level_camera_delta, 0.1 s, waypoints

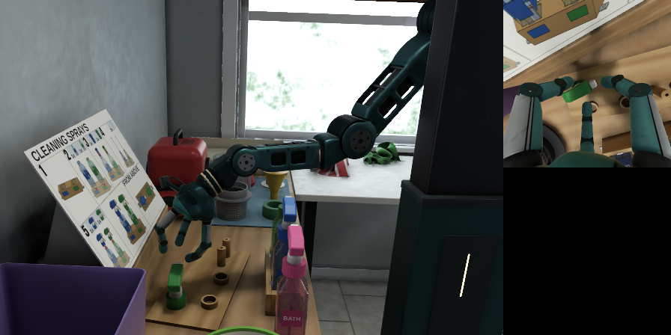R -147 474 896, -34 94 1, 80 28 54, 50, tips 0 -33 152, 29 17 153, -29 17 153. Base. Camera 602, 1 30 95, 100 -3 0

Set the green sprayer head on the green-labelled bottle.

R500538500499500500501i500500500m500500500 B500500500
